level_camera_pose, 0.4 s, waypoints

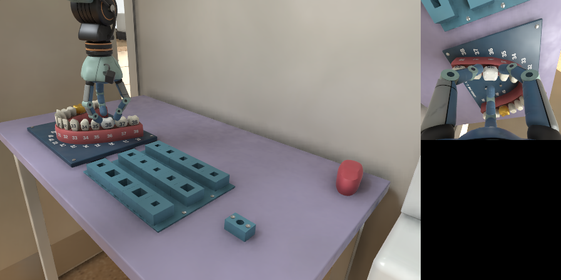R -257 251 717, 0 100 0, -100 0 0, 43, tips 0 -25 147, 21 12 146, -34 19 147. Base. Camera 335, 1 40 92, 100 -4 0
R436563429500600500400500500043t500500500i500500500m500500500 B500500500

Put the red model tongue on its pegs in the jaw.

R436555429500600500400500500043
